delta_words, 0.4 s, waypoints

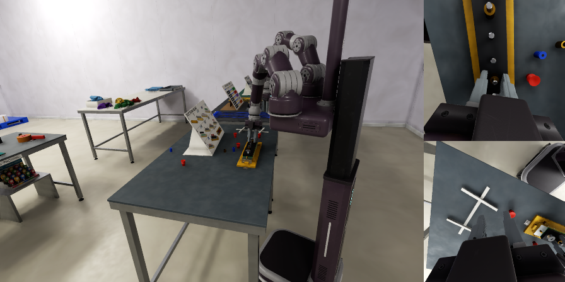R 362 388 1521, 0 100 0, 28 0 -96, 34. L 213 501 1247, -12 98 -18, -84 0 54, 27. Base. Camera 569, -3 36 93, 100 7 0

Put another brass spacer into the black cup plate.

R left 18 down 14 near 12 ccw 7 L left 1 up 28 B500500500
